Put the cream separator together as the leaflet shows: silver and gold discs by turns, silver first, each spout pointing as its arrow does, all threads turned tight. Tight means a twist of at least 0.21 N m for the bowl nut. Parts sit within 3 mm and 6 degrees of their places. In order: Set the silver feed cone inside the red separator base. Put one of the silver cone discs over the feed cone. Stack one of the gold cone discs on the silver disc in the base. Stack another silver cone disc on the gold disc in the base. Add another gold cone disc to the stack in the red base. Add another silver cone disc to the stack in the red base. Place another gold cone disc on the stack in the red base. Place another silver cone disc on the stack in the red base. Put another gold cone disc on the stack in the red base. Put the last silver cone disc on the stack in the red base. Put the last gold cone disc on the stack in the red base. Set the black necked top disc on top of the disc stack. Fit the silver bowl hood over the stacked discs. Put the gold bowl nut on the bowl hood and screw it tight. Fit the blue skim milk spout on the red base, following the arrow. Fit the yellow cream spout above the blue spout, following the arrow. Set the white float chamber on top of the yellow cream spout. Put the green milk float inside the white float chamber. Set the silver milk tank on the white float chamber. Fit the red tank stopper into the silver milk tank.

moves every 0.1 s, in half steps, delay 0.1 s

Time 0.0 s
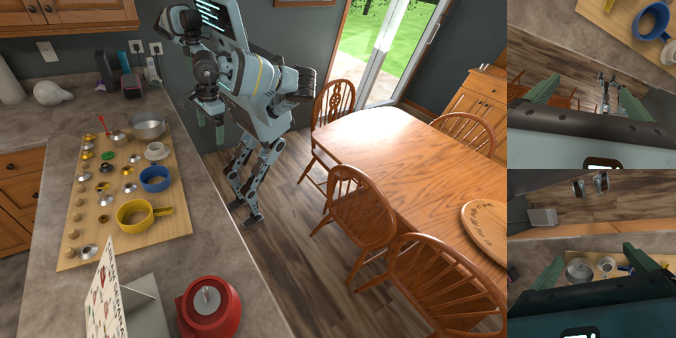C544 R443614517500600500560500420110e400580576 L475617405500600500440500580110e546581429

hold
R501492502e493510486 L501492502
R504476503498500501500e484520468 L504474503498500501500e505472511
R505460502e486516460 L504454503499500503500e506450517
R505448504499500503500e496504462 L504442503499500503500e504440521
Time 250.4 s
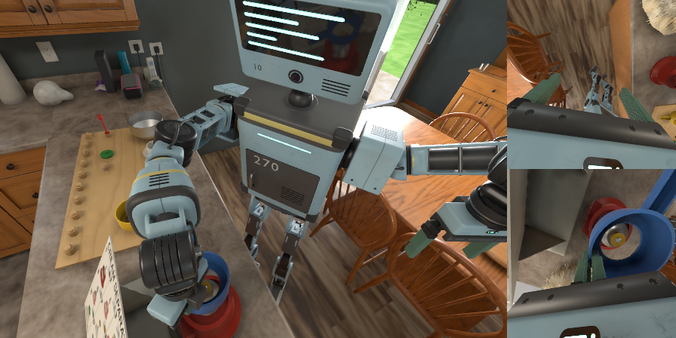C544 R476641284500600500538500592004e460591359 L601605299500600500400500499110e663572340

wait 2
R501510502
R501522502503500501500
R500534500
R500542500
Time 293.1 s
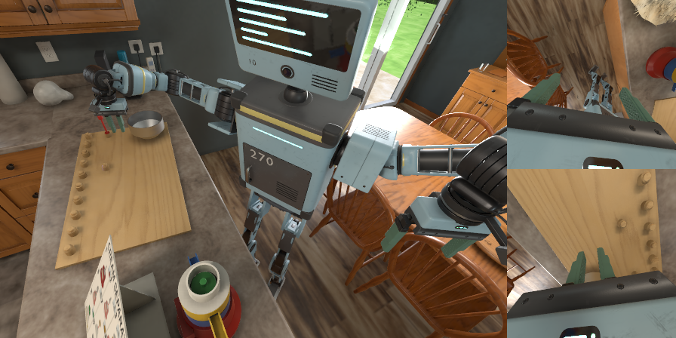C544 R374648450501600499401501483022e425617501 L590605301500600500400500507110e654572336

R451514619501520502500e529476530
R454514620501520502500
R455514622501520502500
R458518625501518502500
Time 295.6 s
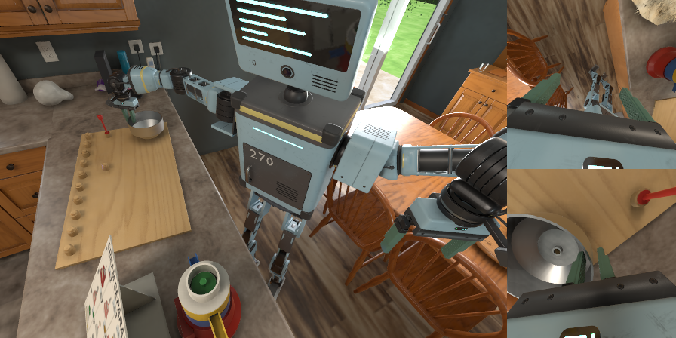C544 R354679513500600500401500514022e430617506 L590605300500600500400500507110e654572336

hold
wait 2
R500500500500500500478
hold
hold
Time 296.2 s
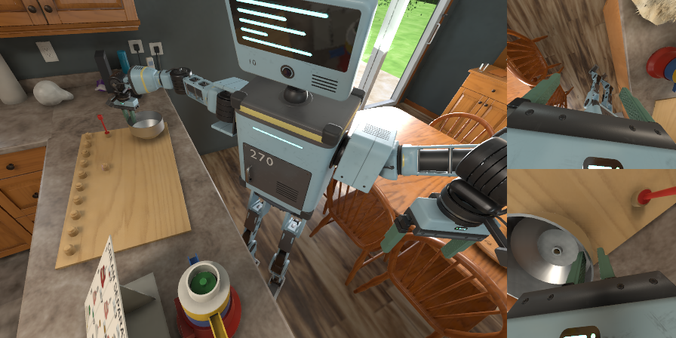C544 R355680513500600500401500514018e430617506 L590605300500600500400500507110e654572336

hold
R500490500
R501470497
R508450476
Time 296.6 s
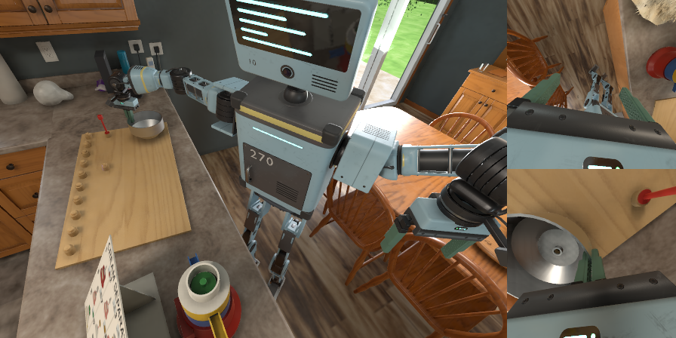C544 R354679513500600500401500514004e430617506 L590605300500600500400500507110e654572336

R516436443
R522436412499502498500e513494512
R529444391e508500507
R535456379499502498500e501498502
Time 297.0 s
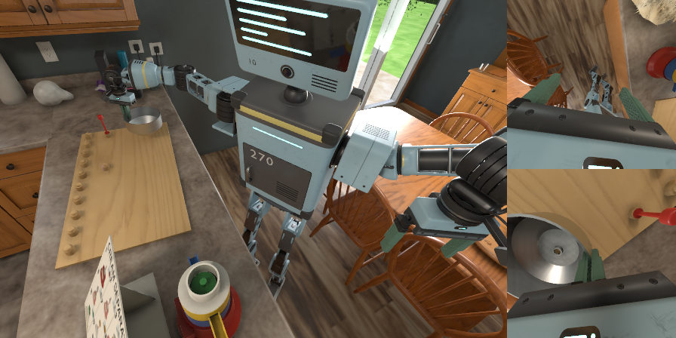C544 R357667502499600500401499515004e433614509 L590605301500600500400500507110e654572336

R537464375499502498500e493498495
R541466373499502498500e487498488
R543466373498502496500e478496480
R545468373498502496500e474496475
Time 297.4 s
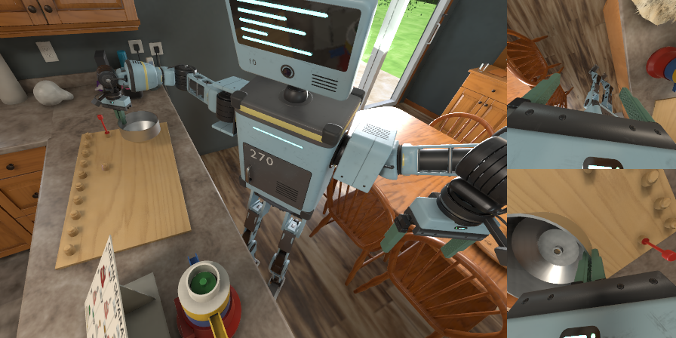C544 R364659476498600500401498517004e433614508 L590605301500600500400500507110e654572336

R548468374499502498500e468496469
R552466377499502498500e461494459
R554468378498502496500
R556466377498504496500
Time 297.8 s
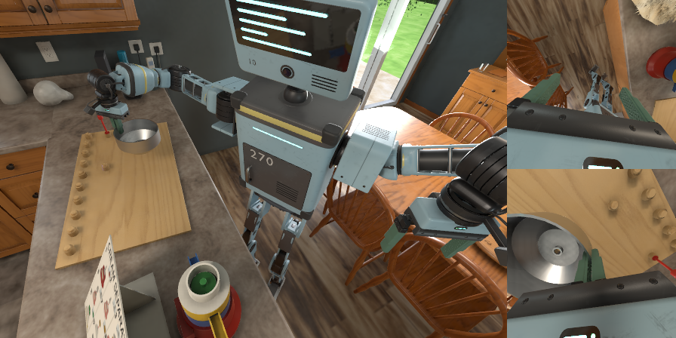C544 R374652449498600501402498519004e426613502 L590605301500600500400500507110e654572336

R558466380
R561468381499502498500
R561468383499502498500
R566466383499504498500
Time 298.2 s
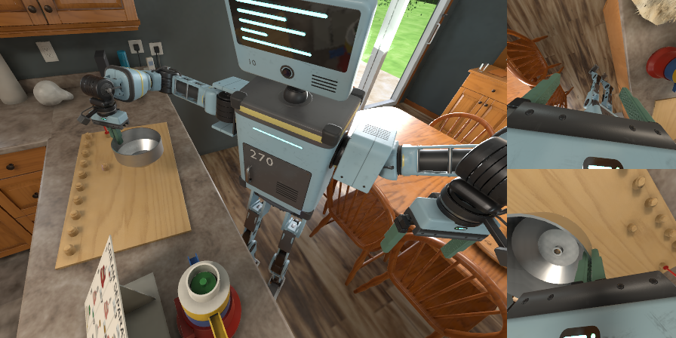C544 R385645423498600500402498521004e417611490 L590605300500600500400500507110e654572336

R568468387
R571468389501502497500e466478403
R572466391499504498500e473472399
R575464392499504498500
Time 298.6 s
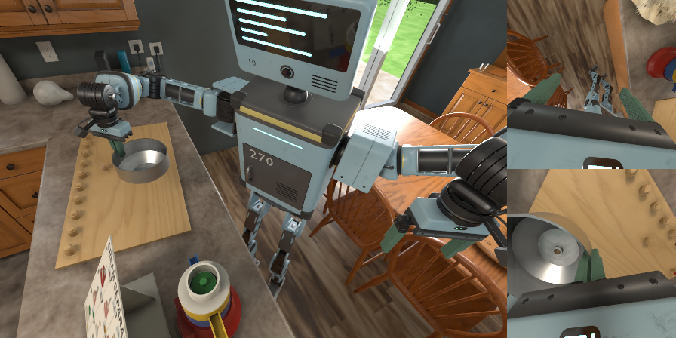C544 R399638398498600500403498524004e408607470 L590605300500600500400500507110e654572336

R576468394
R577468395499502498500
R581468395499504498500e508462388
R583468399e519448393
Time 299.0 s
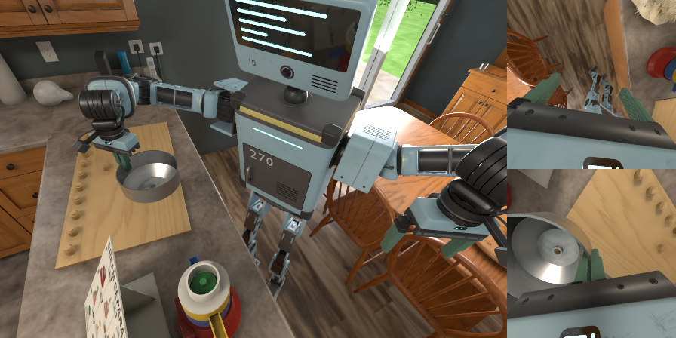C544 R415631374498600500404498526004e404601445 L590605300500600500400500507110e654572336

R584466401500502500500e531438399
R585466403e540444399
R588466405497502499500e548456397
R591468406499504498500e555466397
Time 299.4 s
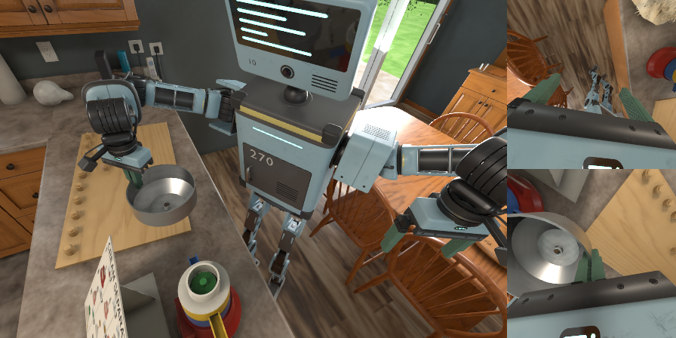C544 R432624352498600501404498528004e411589421 L590605301500600500400500507110e654572336

R592468408e565470399
R591474411e571476405
R589474416497500499500
R575484432
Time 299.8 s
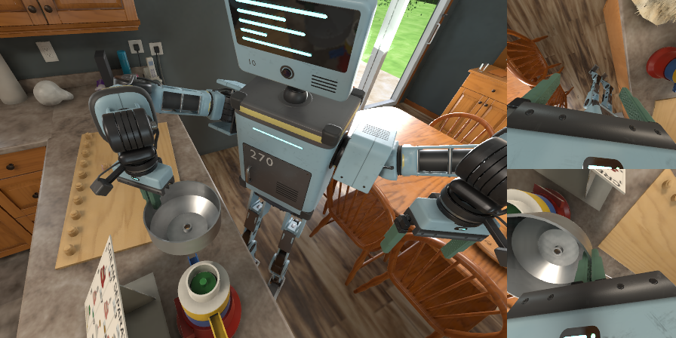C544 R452618331498600501405498530004e424582399 L590605300500600500400500507110e654572336

R551494456
R527502475
R510502488499502498500
R503498496
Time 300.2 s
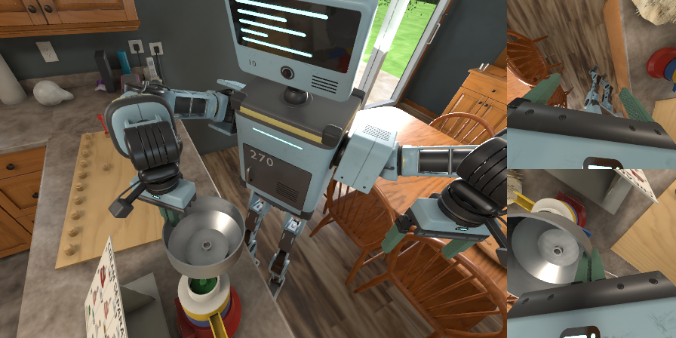C544 R464617320497600501405497531004e436580387 L590605300500600500400500507110e654572336

R502498499499500498500
hold
hold
hold
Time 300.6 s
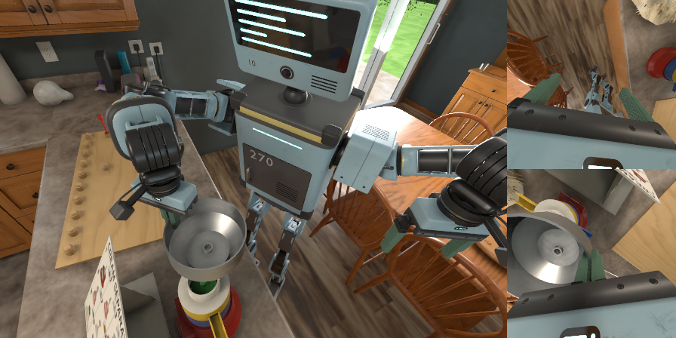C544 R464617319498600500405498531004e436580387 L590605300500600500400500507110e654572336

hold
R497500486498500496500
R496500471
R498502461
R499504458499500498500
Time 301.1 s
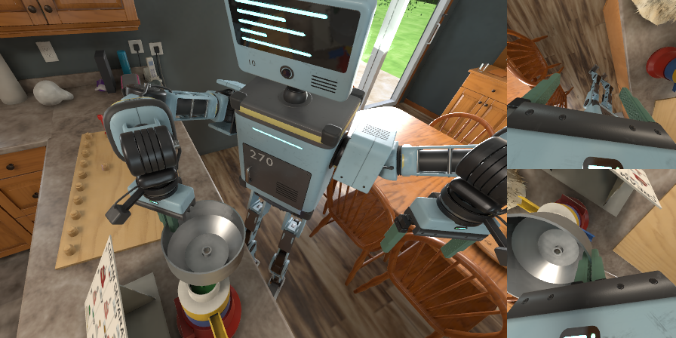C544 R464617317499600500405499531004e438581385 L590605301500600500400500507110e654572336

R497506459498500496500
R497508463
R498510474
R499510485
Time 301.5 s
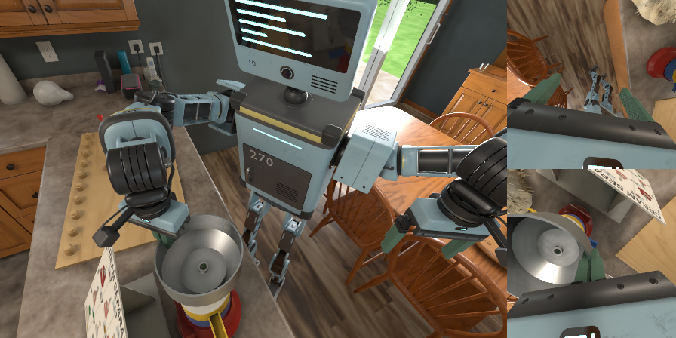C544 R463619307500600500405500531004e445583379 L590605300500600500400500507110e654572336

R501510493499500498500
R501510497
R500510500
R500510500
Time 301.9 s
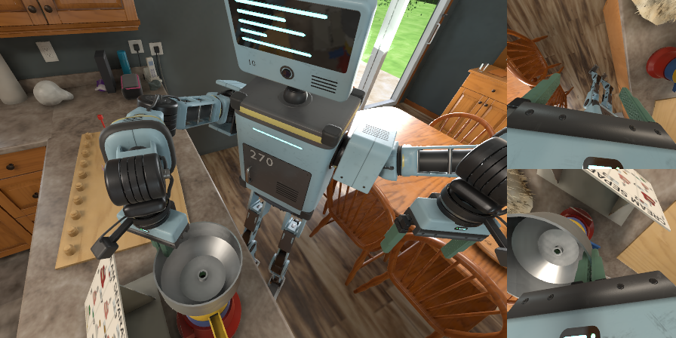C544 R463621305500600500405500531004e446584378 L590605300500600500400500507110e654572336

R500510500
R500510500
R500506500
hold
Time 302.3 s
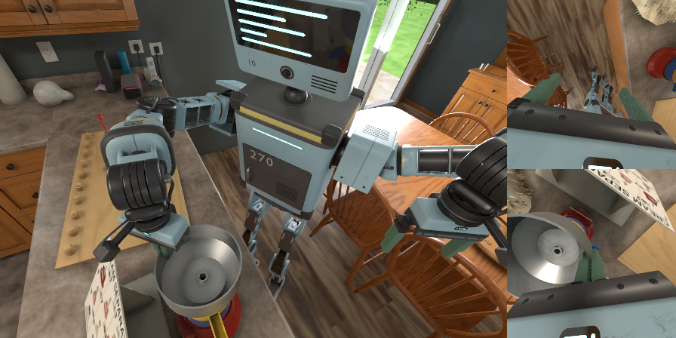C544 R463624305500600500405500531004e445585378 L590605300500600500400500507110e654572336

hold
R502502499500500500516
hold
hold
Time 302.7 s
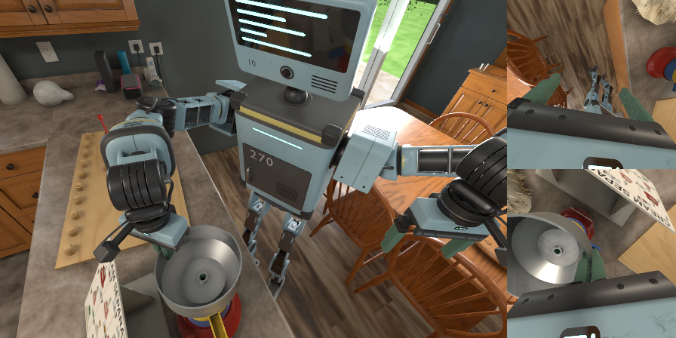C544 R463624305500600500405500531012e445586378 L590605300500600500400500507110e654572336

hold
R499488503
R499468503
R499446503
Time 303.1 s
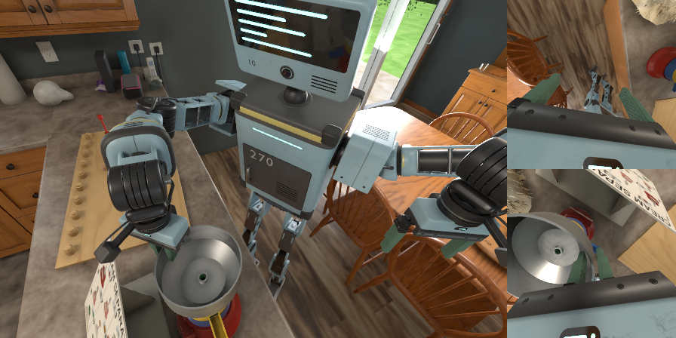C544 R463624305500600500405500531020e445585378 L590605300500600500400500507110e654572336

R496432505
R479436520503498501500
R452456543503496501500e469470536
R426482565504496498500e433472562
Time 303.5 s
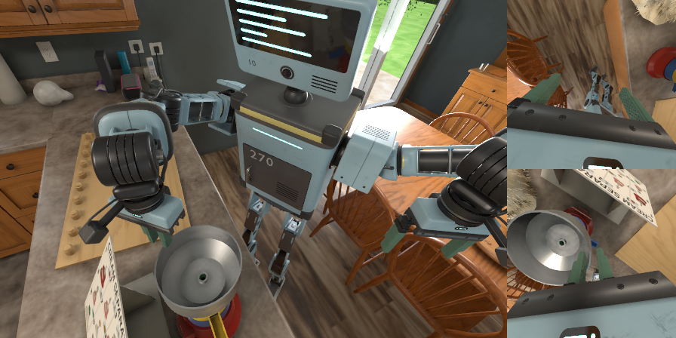C544 R461611307500600500405500531020e448579379 L590605300500600500400500507110e654572336

R408500583505494497500e416476581
R403516592508492498500e412494583
R404518594508492498500e419500588
R409522594508490498500e431500589
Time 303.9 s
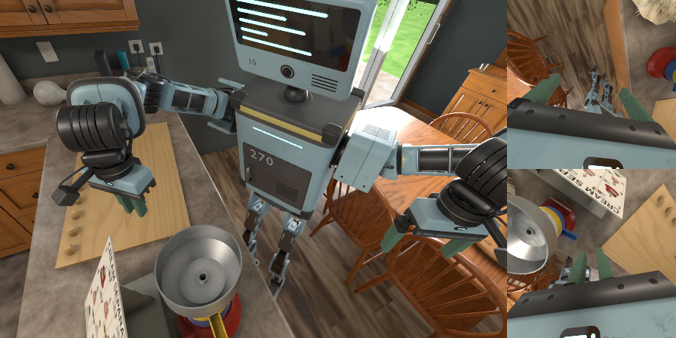C544 R443610324501600504403500526020e432575395 L590605301500600500400500507110e654572336

R410522596509490500500e440506589
R409524598511490499500e450506586
R407524599511488499500e459504586
R410522600511488499520e467504584
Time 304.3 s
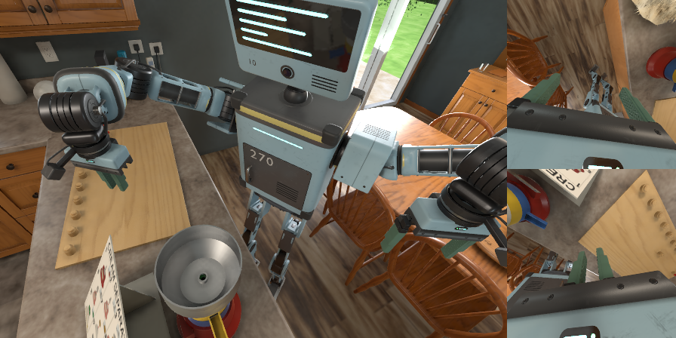C544 R426614343502600509402500520020e418576415 L590605300500600500400500507110e654572336

R412522601511488499500e473506583
R413524603513488500500e475516578
R413524603513488500500e477526573
R414522605513486500500e480528571
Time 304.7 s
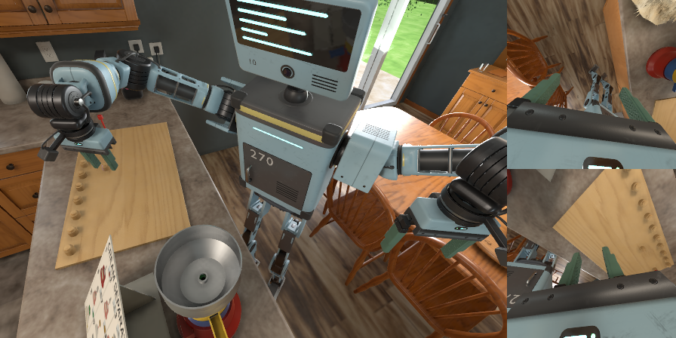C544 R405620368502598519400500509040e412578433 L590605301500600500400500507110e654572336

R417520605512486501500
R418526607512486501500
R418522607513486503500e494526566
R419522609514486502500e501520567
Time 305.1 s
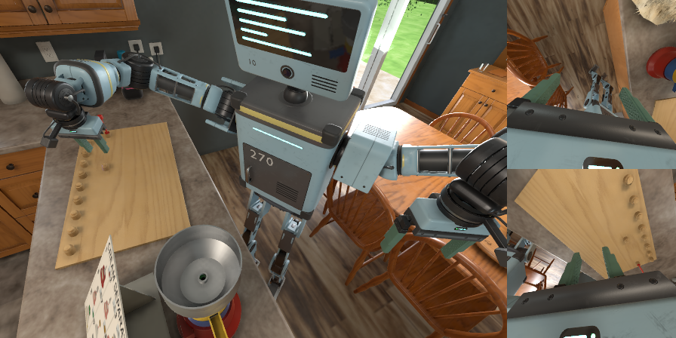C544 R389625389501596526400501500040e408585449 L590605300500600500400500507110e654572336

R422522610513486503500e502518560
R422522612513488503500e506516560
R423520613513488503500e507520557
R423522613513486503500e505532554
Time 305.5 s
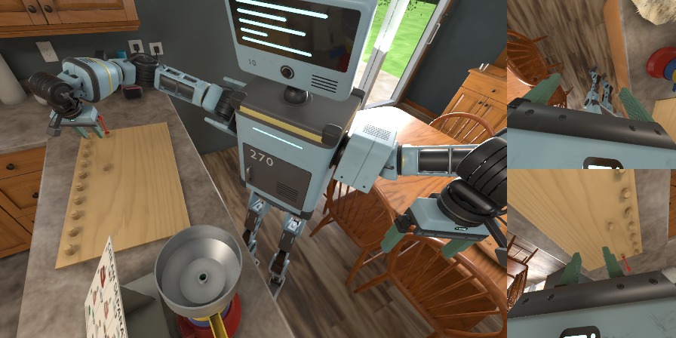C544 R371630416497593536401501489040e409589463 L590605300500600500400500507110e654572336

R425524613513486504500e505540549
R426520614512488505500e505544545
R429520615511488503500e508548541
R429524615511488503500e508552534
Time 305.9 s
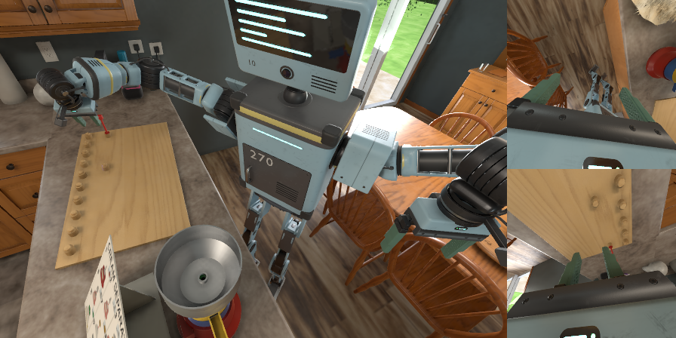C544 R355636441491590543402501479040e410598474 L590605300500600500400500507110e654572336

R430522614510488506500e508546529
R431520616510490506500
R433520620509490504500
R435524619509490504500
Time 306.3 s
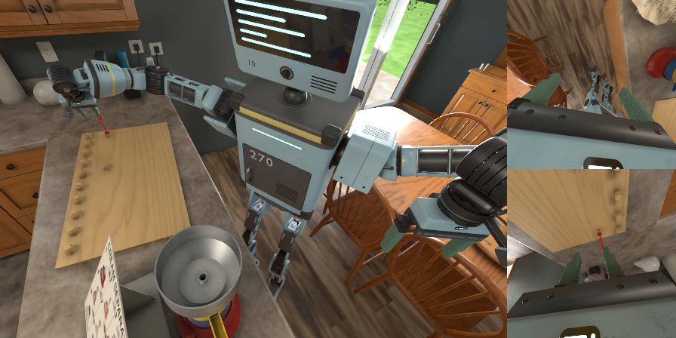C544 R341641467486587548404501471040e412607481 L590605300500600500400500507110e654572336

R437528618507492505500
R441534609507492505500
R448542596506494504500
R462546567505496504500
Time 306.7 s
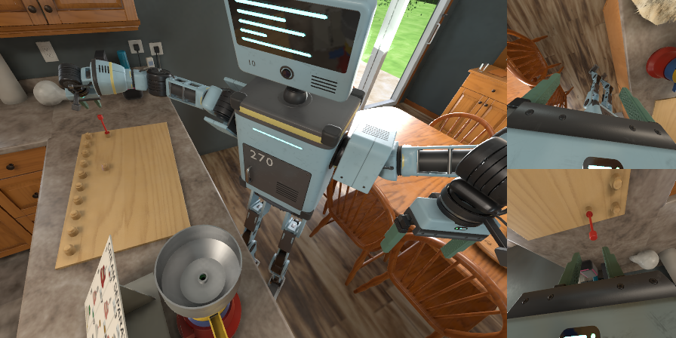C544 R329648492482584551406501465040e413610482 L590605301500600500400500507110e654572336

R478542532
R489530510
R496516500
hold
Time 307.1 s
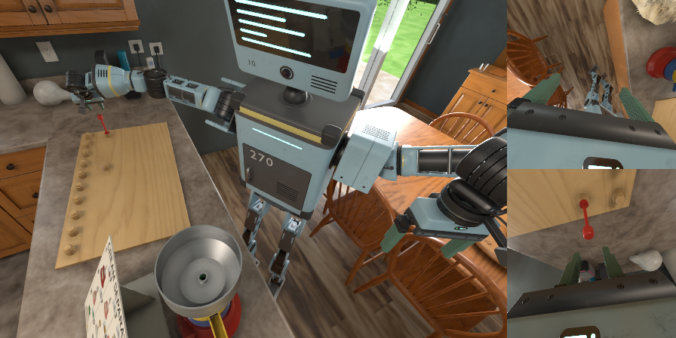C544 R324657502480583553407501464040e411610480 L590605300500600500400500507110e654572336

hold
hold
R498500501
hold
hold
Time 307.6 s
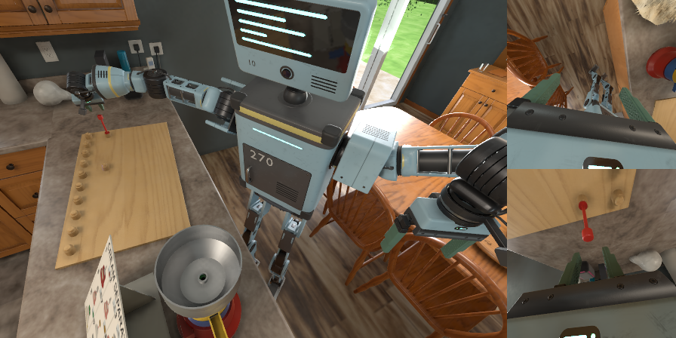C544 R324658502480583553407500464040e411610480 L590605300500600500400500507110e654572336

hold
hold
hold
R500498500
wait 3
R501520502
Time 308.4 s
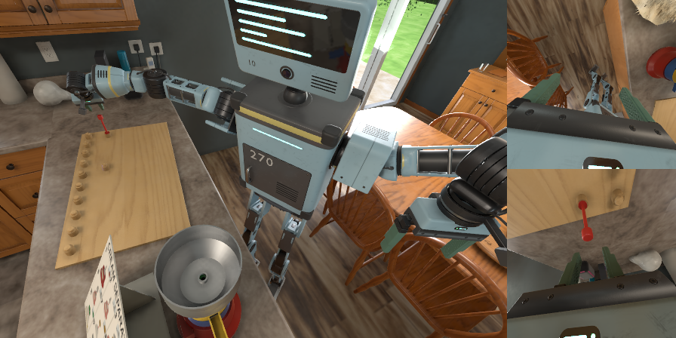C544 R324657502480583553407500463040e411610480 L590605300500600500400500507110e654572336

R502538504
R500548504
R500548500
R499538498
